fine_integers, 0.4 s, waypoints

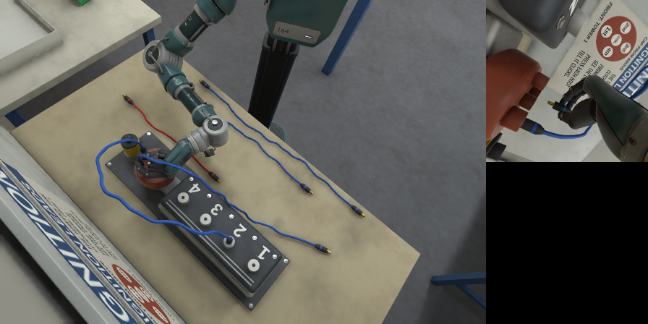R 565 -318 192, 14 -98 -10, 99 14 0, 10, tips 16 31 125, 23 56 126, 5 56 124, -10 43 56, -22 42 51. Base. Camera 846 -66 930, -43 2 -90, -20 97 12
56548,-31831,19150,11690,13493,-10580,1018,1574,3098,12484,2309,5607,12578,512,5626,12379,-983,4337,5559,-2170,4151,5137,0,0,0

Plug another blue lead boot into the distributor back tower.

56790,-31871,17957,12215,13501,-9996,0,2011,6058,11342,2023,4012,11890,509,4569,11848,-999,4283,5572,-2128,4150,5139,-8,-1,1
